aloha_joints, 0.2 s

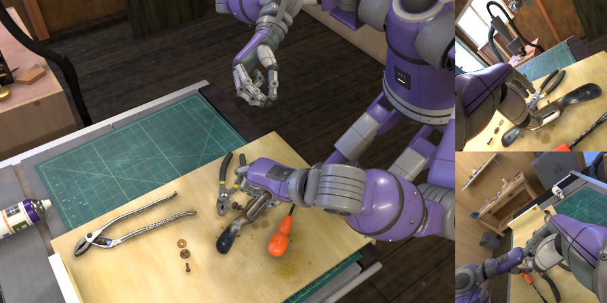R joints 106 46 -57 132 -129 69 -47, 506 7 1104, 21 89 -40, 93 -31 -22, 7, tips 16 35 124, 24 55 125, 7 58 126, -10 43 56. L joints 79 26 -20 90 79 -86 -37, 575 95 947, 9 -26 -96, -30 91 -28, 46, tips 15 -16 124, 24 -77 126, 6 -77 125, -10 -40 66. Torso joints 357. Camera 892 459 1618, -37 -55 -75, -84 55 1
[1.386, 0.462, -0.351, 1.578, 1.377, -1.505, -0.648, 0.48, 0.015, -0.016, 0.124, 0.024, -0.077, 0.126, 0.006, -0.077, 0.125, -0.010, -0.040, 0.066, 1.851, 0.794, -0.990, 2.302, -2.256, 1.198, -0.814, 0.07, 0.016, 0.035, 0.124, 0.024, 0.055, 0.125, 0.007, 0.058, 0.126, -0.010, 0.043, 0.056, 0.357]

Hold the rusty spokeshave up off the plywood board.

[1.384, 0.462, -0.351, 1.578, 1.376, -1.504, -0.650, 0.48, 0.015, -0.016, 0.124, 0.024, -0.077, 0.126, 0.006, -0.077, 0.125, -0.010, -0.040, 0.066, 1.851, 0.794, -0.990, 2.300, -2.254, 1.196, -0.818, 0.00, 0.015, 0.045, 0.121, 0.023, 0.052, 0.125, 0.006, 0.050, 0.123, -0.010, 0.043, 0.056, 0.357]
